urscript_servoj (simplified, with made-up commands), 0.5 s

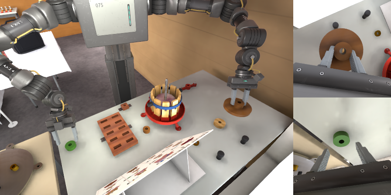R joints 81 47 -123 109 -37 -38 -40, 513 -326 52, 42 0 -91, 0 100 0, 70. L joints 85 63 -102 85 -49 -1 -89, 598 491 165, 40 -14 -91, -34 -94 -1, 40. Torso joints 785. Base. Camera 1011 -44 669, -74 16 -65, 24 97 -3
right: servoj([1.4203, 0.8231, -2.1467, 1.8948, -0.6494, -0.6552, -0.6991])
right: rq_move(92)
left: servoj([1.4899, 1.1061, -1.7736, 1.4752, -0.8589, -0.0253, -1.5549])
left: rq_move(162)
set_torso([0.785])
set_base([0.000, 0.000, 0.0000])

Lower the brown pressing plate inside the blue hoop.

right: servoj([1.4213, 0.8237, -2.1466, 1.8957, -0.6505, -0.6549, -0.6986])
left: servoj([1.6872, 1.1330, -1.7586, 1.8832, -1.0410, 0.0618, -1.6469])
left: rq_move(185)
set_base([0.000, 0.000, 0.0001])
